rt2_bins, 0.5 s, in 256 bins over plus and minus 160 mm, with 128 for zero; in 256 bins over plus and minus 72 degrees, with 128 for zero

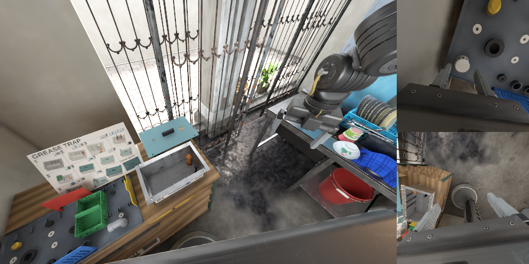R 359 -351 461, 0 0 -100, -58 -81 0, 110. L 141 727 73, 1 0 -100, 53 -85 1, 53. Base. Camera 128 -11 798, 66 -10 -74, -15 -99 0

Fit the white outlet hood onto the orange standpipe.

0 128 128 128 128 128 128 0 128 127 127 128 128 128 131 128 128 128
